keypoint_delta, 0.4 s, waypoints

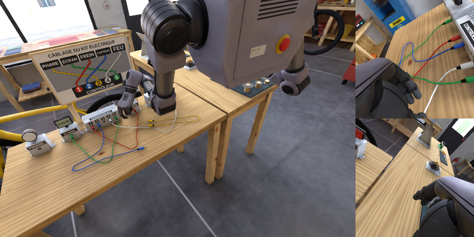R 296 458 1021, -2 100 -1, -45 0 89, 96, tips 15 -12 123, 26 106 124, 5 106 125, -16 106 122, -40 102 103. L -342 574 767, -2 100 2, 51 -1 86, 23, tips 15 -28 124, 22 -65 125, 5 -66 126, -11 -40 66, -27 -38 59. Base. Camera 672, -5 63 77, 100 7 0

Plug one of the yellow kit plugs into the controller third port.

R501500500499499501499499501t500500500i500500500m500500500r500500500l500500500 L500500501501501499501500499t500500500i500500500m500499500r500500500l500500500 B542403587
